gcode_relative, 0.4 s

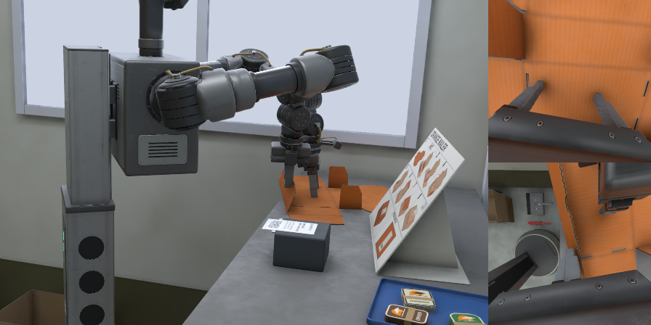R 458 22 63, 5 17 -98, 94 -33 -1, 0. L 588 101 16, 15 -8 -99, -48 -88 0, 96. Base. Camera -255 -1545 500, 34 92 -22, 94 -33 4

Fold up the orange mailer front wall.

T1 G91 G1 X22.3 Y-8.6 Z-25.7 A0.1 B-0.3 C-0.2 S0.0
T2 G91 G1 X0.0 Y0.0 Z0.0 A0.0 B0.0 C0.0 S96.2
